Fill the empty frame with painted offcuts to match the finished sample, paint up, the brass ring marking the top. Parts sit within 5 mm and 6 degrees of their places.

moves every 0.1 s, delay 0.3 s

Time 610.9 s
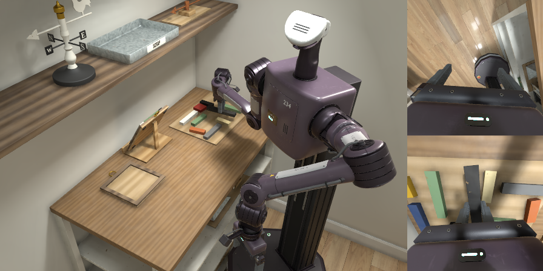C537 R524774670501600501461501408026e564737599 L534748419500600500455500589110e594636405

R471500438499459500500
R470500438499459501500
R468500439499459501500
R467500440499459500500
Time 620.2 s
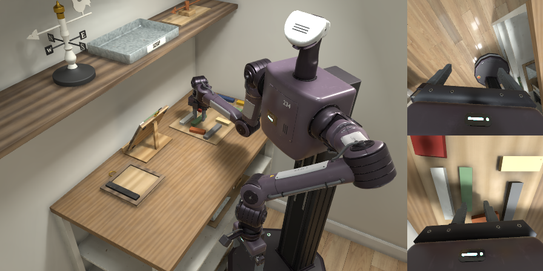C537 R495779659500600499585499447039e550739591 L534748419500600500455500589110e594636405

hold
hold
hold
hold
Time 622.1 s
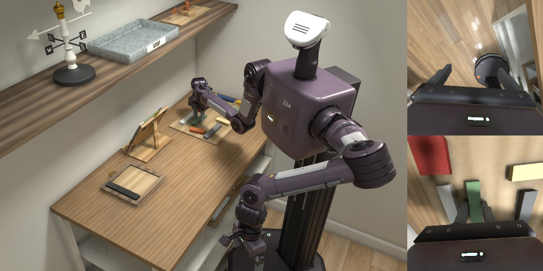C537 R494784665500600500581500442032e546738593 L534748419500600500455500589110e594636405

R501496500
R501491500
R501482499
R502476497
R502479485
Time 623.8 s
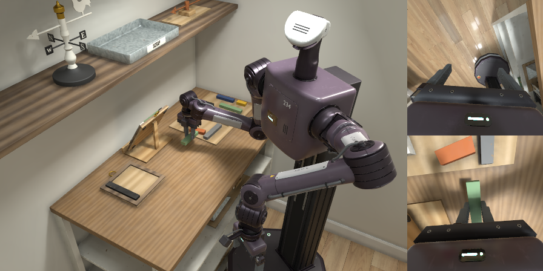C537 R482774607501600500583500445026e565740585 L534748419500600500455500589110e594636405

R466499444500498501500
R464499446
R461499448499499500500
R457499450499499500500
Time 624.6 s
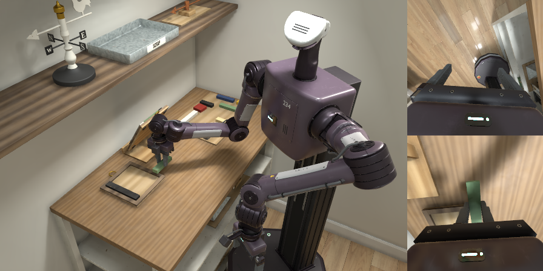C537 R452774559501600500586499448026e538739581 L534748419500600500455500590110e594636405

R439504491
R443505507
R451504520
R468502521
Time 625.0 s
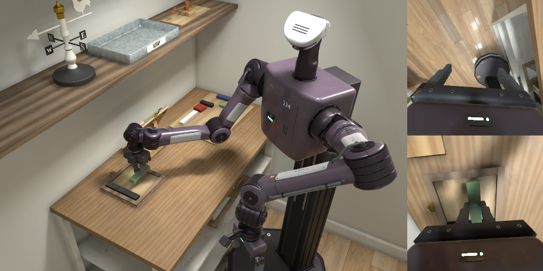C537 R428775546501600500586499449026e516730566 L534748419500600500455500589110e594636405

R484501514
R495500507
hold
hold
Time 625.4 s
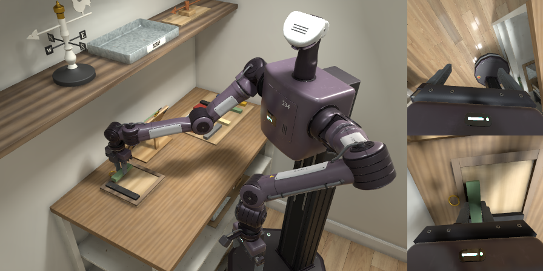C537 R410777552501600500586499449026e499714561 L534748419500600500455500590110e594636404

R501499502
hold
R501501501
R502504501
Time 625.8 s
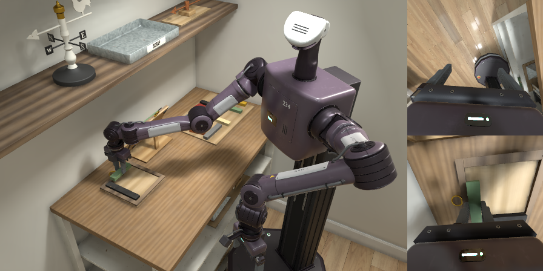C537 R409777552500600500586500449026e498713561 L534748419500600500455500589110e594636404

R502506500
R502507500
R502507500
R502506501
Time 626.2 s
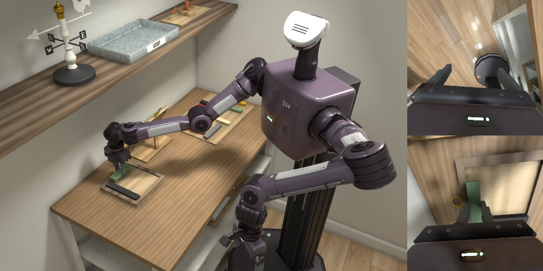C537 R409779553500600500586500449026e498713561 L534748419500600500455500589110e594636404

R500504500
R498503499
R498501500
R500500500500500500510
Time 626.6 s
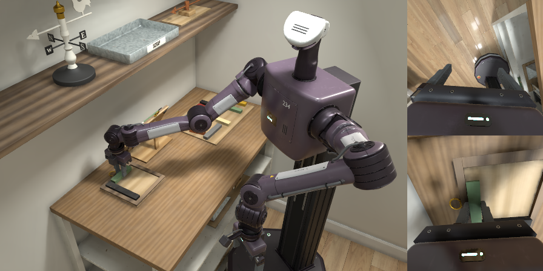C537 R409782553500600500586500449026e497712561 L534748419500600500455500589110e594636404

hold
R501499501
hold
hold
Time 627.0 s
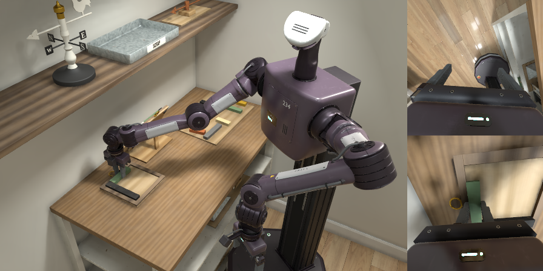C537 R408783552500600500586500449026e495709561 L534748419500600500455500590110e594636404

hold
hold
hold
hold
hold
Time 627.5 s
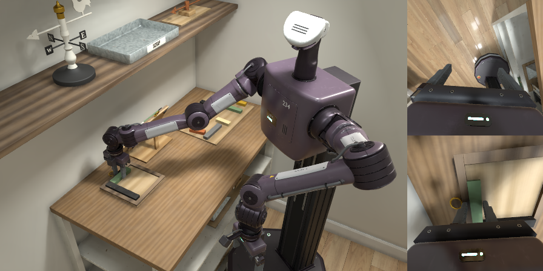C537 R407784552500600500586500449036e495709561 L534748419500600500455500590110e594636404

R503498501
hold
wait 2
R503496501
R502492501
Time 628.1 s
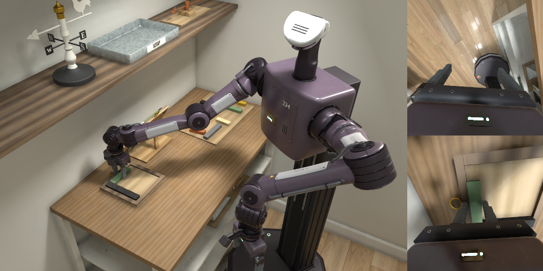C537 R407783552500600500586500449036e495709561 L534748419500600500455500589110e594636404

R502486500
R505481498500500500503
R513484490
R525490484
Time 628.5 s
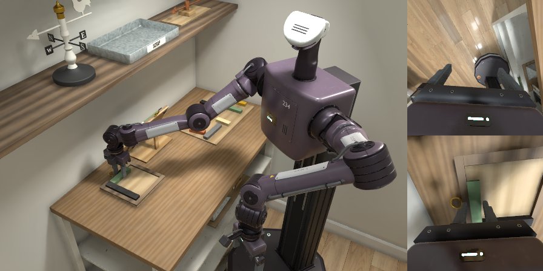C537 R408781552500600500586500449036e496710561 L534748419500600500455500589110e594636404

R542495486
R556498493
R563500508
R563501524
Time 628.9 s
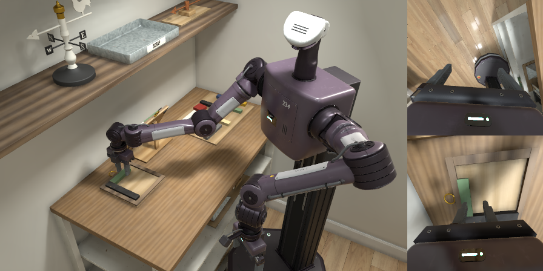C537 R413776548500600500586500449036e502717560 L534748419500600500455500589110e594636404

R560501537500501499500e552525534
R555501543500503499500e551518532
R552501548500507499500
R549501550500512499500
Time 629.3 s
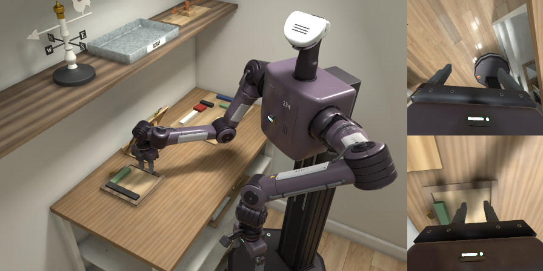C537 R441775552499600500586501449039e523734572 L534748419500600500455500589110e594636404

R546501552500515499500
R544501554500517499500
R543500556500517499500
R542500557501517499500
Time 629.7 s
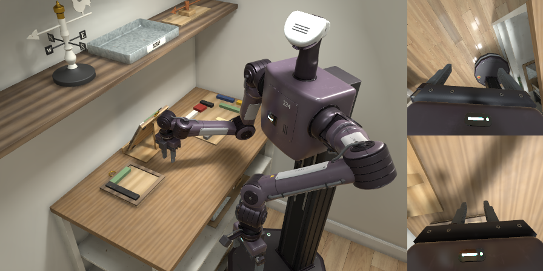C537 R461775570499600499581500441039e546740585 L534748419500600500455500589110e594636405

R541501558501518499500
R539501559501518499500
R538501560501517500500
R537501561501517500500
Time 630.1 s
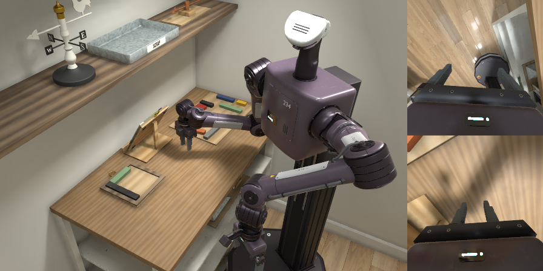C537 R482775597500600499561500421039e564739590 L534748419500600500455500589110e594636405

R537501562500518499500
R536501562500518499500
R535501562501517499500
R534501563501517499500
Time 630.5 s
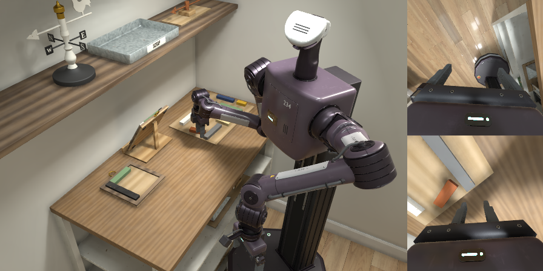C537 R498776622499600499538500408039e574738587 L534748419500600500455500589110e594636405

R533500564501517500500
R532500564501518500500
R530501564500518499500
R529501564500517499500
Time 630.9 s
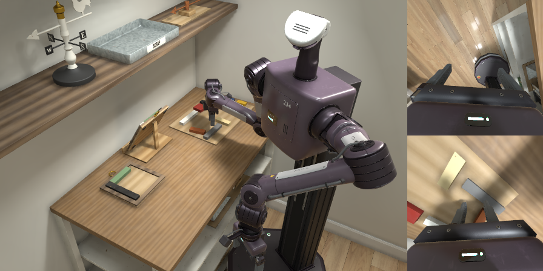C537 R513776648500600499513499401039e571739588 L534748419500600500455500589110e594636405

R528501565501517500500
R527501566501518500500
R525503566501518499500
R524505566501517499500
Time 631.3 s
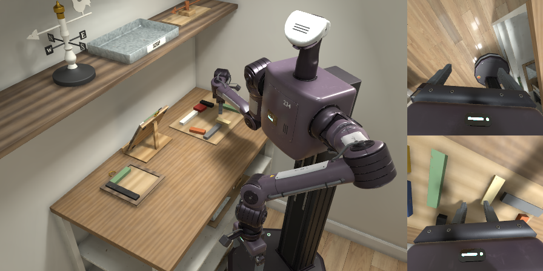C537 R526776676500600499487499401039e561737599 L534748419500600500455500589110e594636405

R520507562501516500500
R515507556501514500500e480454545
R509504538501510500500e492464532
R503501520501505500500e498479517
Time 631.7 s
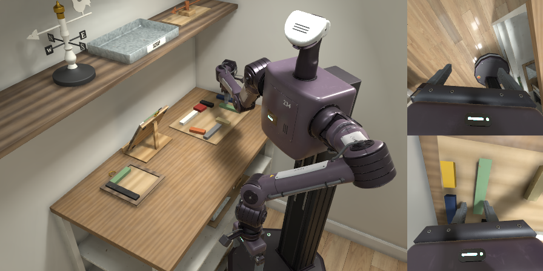C537 R536778704500600499462499407039e548726618 L534748419500600500455500590110e594636405

R501501508501502500500
hold
hold
hold
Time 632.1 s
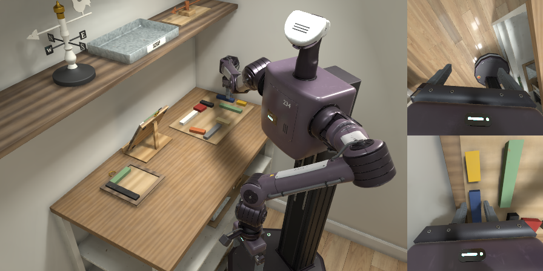C537 R539779718500600498451499413039e543711632 L534748419500600500455500590110e594636405

hold
hold
hold
R500500498
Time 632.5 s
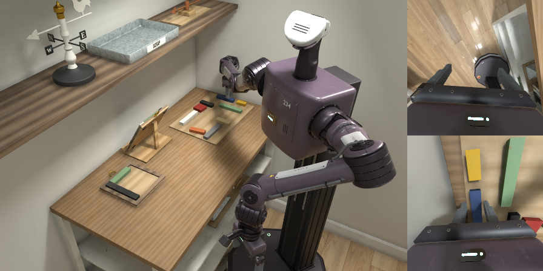C537 R539780719500600499451499413039e543710633 L534748419500600500455500589110e594636405

hold
hold
hold
R501503499501500500500
R501507499
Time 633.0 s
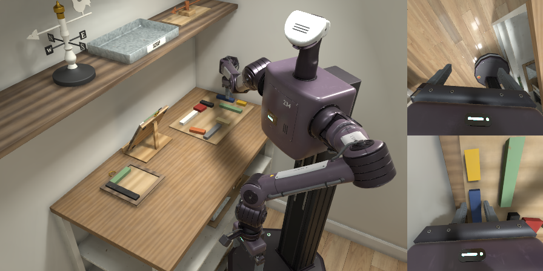C537 R538780719500600499451499413039e543710633 L534748419500600500455500589110e594636405

R501508499
R501504499500501500477
R502502499
hold
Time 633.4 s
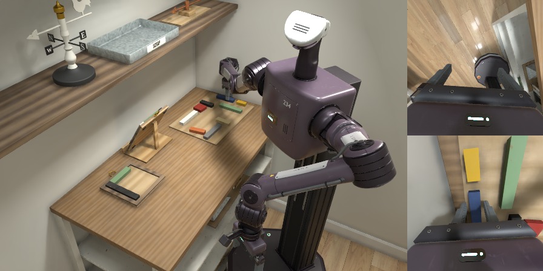C537 R538782718500600500451500413039e543711632 L534748419500600500455500589110e594636405

R501499500
hold
hold
hold
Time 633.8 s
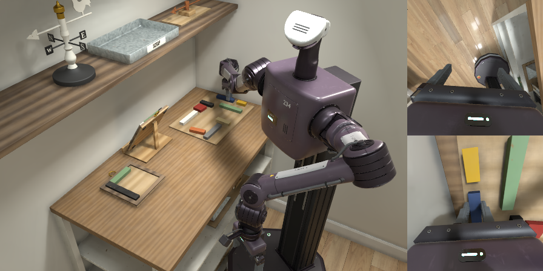C537 R539783718500600500450500413026e543711632 L534748419500600500455500589110e594636405

R501495499
R501490499
R501482499500499500500
R500476497500498500500
R494480487500492500500
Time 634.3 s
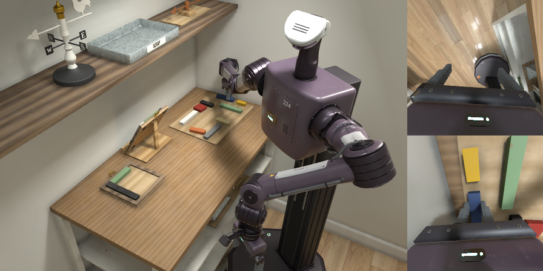C537 R538782718500600500450500413026e543711632 L534748419500600500455500589110e594636405

R486488474500485500500
R478495459499477500500
R473499447499470501500
R472501440499466501500
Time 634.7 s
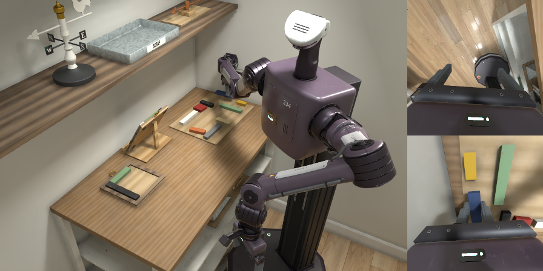C537 R536774714501600501458501409026e544715629 L534748419500600500455500589110e594636405

R472500437499465500500
R474500437499466500500
R475500438498466500500
R476500438498465500500e513514459
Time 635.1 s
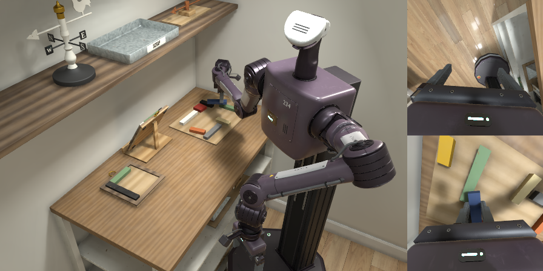C537 R524773692500600501502501400026e550730612 L534748419500600500455500589110e594636405

R476501438499465500500e513511460
R476501437499466501500
R477500437499466500500
R476500438499465500500
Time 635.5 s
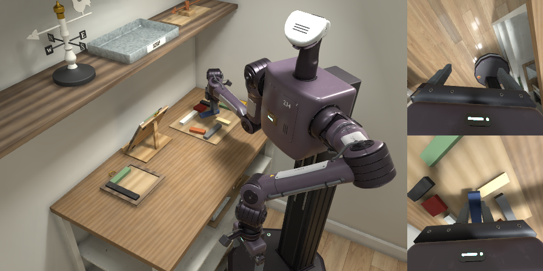C537 R513773664501600501551500414026e558739594 L534748419500600500455500589110e594636405

R476500439499465500500
R474500439499465500500
R473500439500466500500
R473501440500466500500
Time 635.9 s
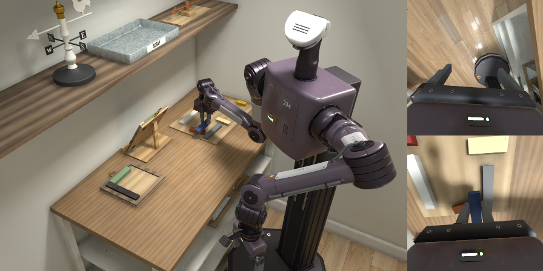C537 R502773637500600500587500451026e564741580 L534748419500600500455500589110e594636405

R472501441499465500500
R469500442499465501500
R467500443499466501500
R466501443499466500500
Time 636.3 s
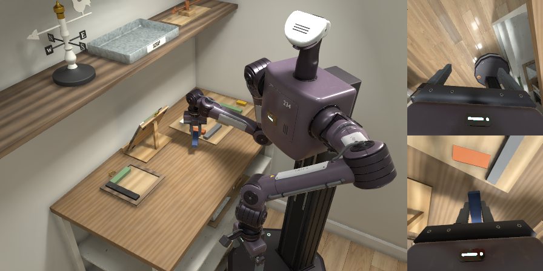C537 R490773610501600501600499501026e569740575 L534748419500600500455500589110e594636405

R464500444500465500500
R462500446500465500500
R459500448499467500500
R456500450499473501500
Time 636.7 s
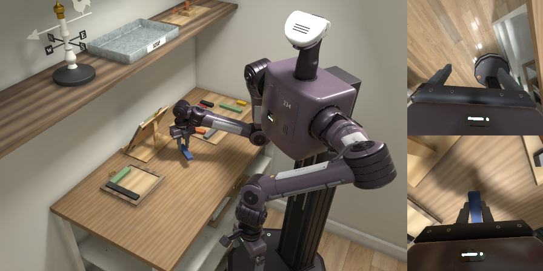C537 R475773585500600500586499551026e563741575 L534748419500600500455500589110e594636405

R454500453499481501500
R451500456500489501500
R448501460
R444503464
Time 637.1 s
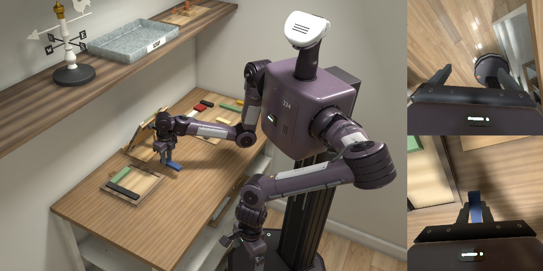C537 R456774562500600500556499583026e546741572 L534748419500600500455500589110e594636405

R443505469
R446506475
R451505482499500501500
R465503490
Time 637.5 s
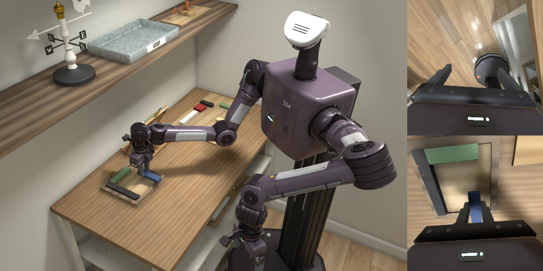C537 R433775545501600501551499586026e523734566 L534748419500600500455500589110e594636405

R481501496
R493500500
hold
hold
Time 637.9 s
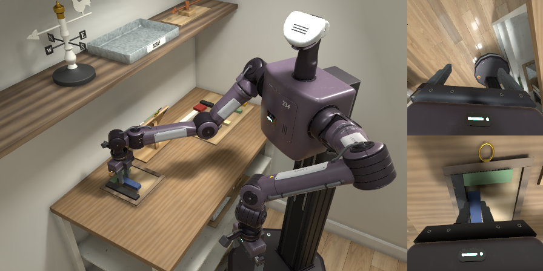C537 R415777537501600500551499586026e504719560 L534749419500600500455500590110e594636404

hold
hold
hold
hold
R501499502
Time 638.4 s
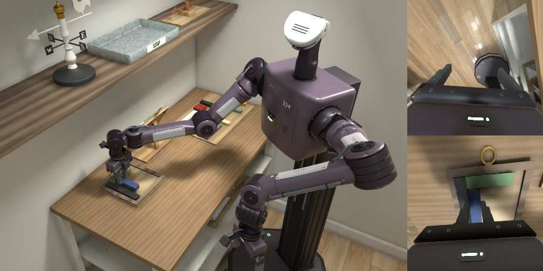C537 R413777537500600500551500586026e502717559 L534748419500600500455500589110e594636404

hold
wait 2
R501501501
R500503501
R500506501
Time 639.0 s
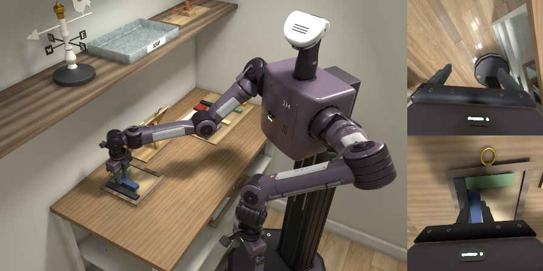C537 R413777538500600500551500586026e502717560 L534748419500600500455500589110e594636404

R501507501
R501507501
R501505501
R500502500
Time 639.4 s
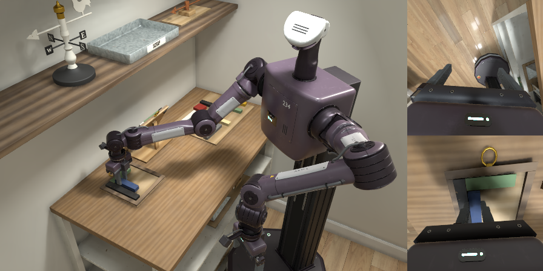C537 R413779538500600500551500586026e501716559 L534748419500600500455500589110e594636404

R498500500
R498499500
R500499501500499500510
R500499501
